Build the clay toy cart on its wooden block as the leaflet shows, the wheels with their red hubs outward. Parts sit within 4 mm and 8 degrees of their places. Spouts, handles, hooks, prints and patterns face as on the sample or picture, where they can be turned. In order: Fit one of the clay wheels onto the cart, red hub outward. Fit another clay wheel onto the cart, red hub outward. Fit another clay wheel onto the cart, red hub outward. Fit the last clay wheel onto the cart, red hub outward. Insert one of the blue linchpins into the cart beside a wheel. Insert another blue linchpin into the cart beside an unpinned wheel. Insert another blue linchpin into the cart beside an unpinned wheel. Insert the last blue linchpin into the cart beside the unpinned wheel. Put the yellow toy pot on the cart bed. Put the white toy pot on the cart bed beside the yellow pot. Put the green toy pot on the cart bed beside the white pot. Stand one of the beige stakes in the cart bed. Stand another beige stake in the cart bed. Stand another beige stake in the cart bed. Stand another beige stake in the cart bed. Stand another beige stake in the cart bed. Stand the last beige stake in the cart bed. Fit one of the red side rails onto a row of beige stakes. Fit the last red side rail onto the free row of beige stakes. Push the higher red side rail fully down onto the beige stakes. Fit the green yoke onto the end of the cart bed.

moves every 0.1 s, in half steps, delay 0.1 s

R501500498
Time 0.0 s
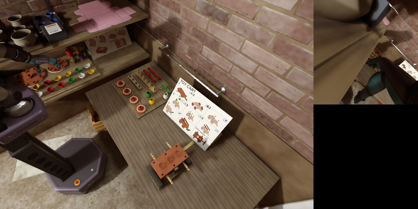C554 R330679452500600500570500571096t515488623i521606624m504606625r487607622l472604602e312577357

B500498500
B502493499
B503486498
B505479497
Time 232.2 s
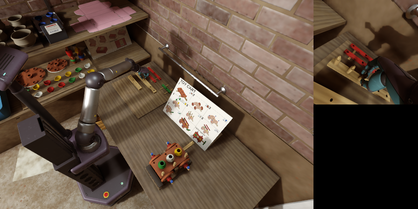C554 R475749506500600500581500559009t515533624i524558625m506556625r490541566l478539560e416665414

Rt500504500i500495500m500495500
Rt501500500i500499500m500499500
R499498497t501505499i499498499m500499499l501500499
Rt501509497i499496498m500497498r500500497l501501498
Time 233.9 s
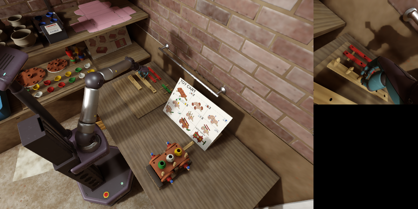C554 R475743506501600500581500559005t515535624i525557626m506554625r490542557l478541552e416663411

R528452418
R538466390
R544474377
R544474373
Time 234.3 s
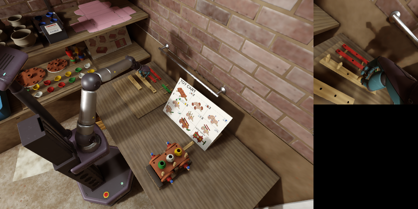C554 R480735492501600500581499559005t515535624i525557626m506554625r490542556l478541551e416655398

R544476373
R543476375
R543476375
R545476375500498500500
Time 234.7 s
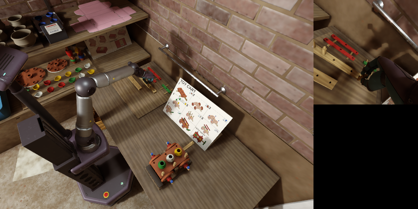C554 R488731470501600500581499559005t515535624i525557626m506554625r490542556l478541551e414649384

R545474375
R545474375
R543474375
R543476375t502510497i498493497r499501500
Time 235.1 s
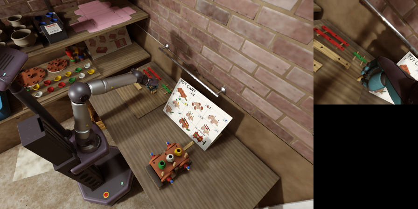C554 R496727448501600500580499559005t515535624i525557626m506554625r490542556l478541551e411646373

R543476375501500498500
R543476375
R543476375
R545476375
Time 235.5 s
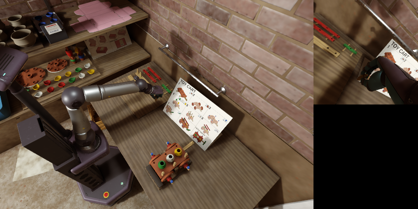C554 R503723426501600501581498559005t516535624i524557625m506553625r489543556l478541551e408645366

R545474375
R545474375
R543476375
R543476375
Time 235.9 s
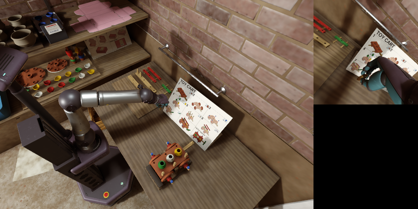C554 R511718404501600501581498559005t516535624i524557625m506553625r489543556l478541551e408644362

R543476375
R543476375
R542476376
R543476375501500498500
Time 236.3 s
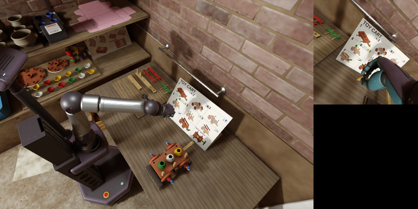C554 R519714382501600501580498559005t516535624i524557625m506553625r489543556l478541551e413645360

R543476375
R543476375
R542476376
R539488388
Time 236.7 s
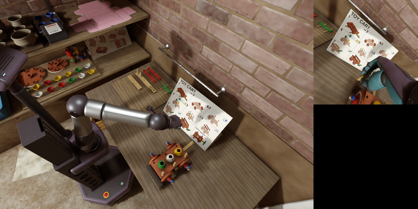C554 R527710361502600501580498559005t516535624i524557625m506553625r489543556l478541551e421648355

R530508408
R521528439
R509540469
R503536488
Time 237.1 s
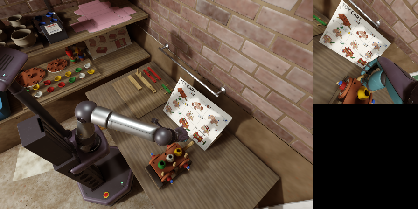C554 R532712345502600501580498559005t516535624i524557625m506553625r489543556l478541551e428651351

R498522499
hold
hold
hold
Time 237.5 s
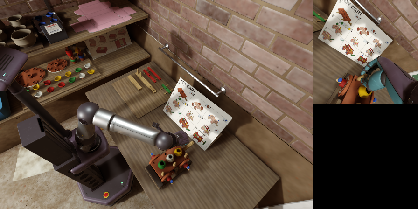C554 R533716345502600501580498559005t516535624i524557625m506553625r489543556l478541551e428651351

hold
hold
Rt500511497m500497499
R495500502
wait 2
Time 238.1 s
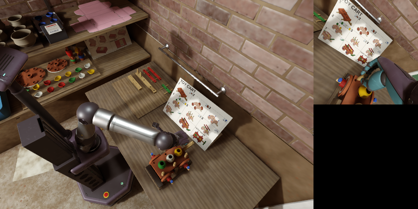C554 R532716345502600501580498559005t515535624i524557625m507554626r489543556l478541551e428651351

hold
hold
R499510497501500498500
R500520496503500497500
R500528496
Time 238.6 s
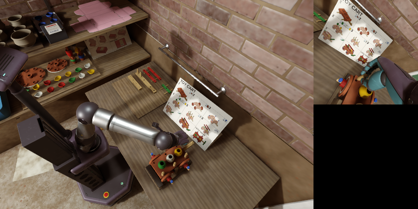C554 R532718345503600502580497559005t515535624i524557625m507554626r489543556l478541551e428651350

R499524497
R498514499
hold
hold
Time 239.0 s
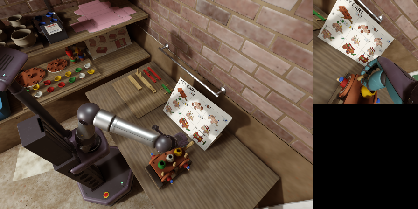C554 R533721345503600503580496559005t515535624i524557625m507554626r489543556l478541551e429651350

hold
R497506501
R497512501
R497512501
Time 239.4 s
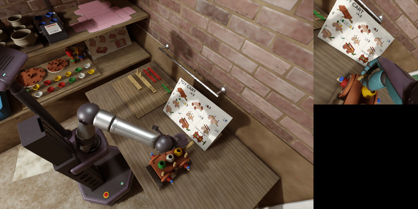C554 R532722345503600503580496559005t515535624i524557625m507554626r489543556l478541551e429651350

hold
hold
hold
Rt501508497i498494498
Rt500503499i499498499m500499499
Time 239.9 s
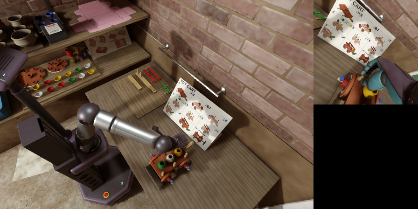C554 R532723345503600503580496559005t515535624i524557625m507554626r489543556l478541551e429651350

Rt500499500i500501500m500501500
Rt500497500i500503500m500504500
Rt500495500i500505500m500505500
Rt500490500i500510500m500515500r500499502l500500503
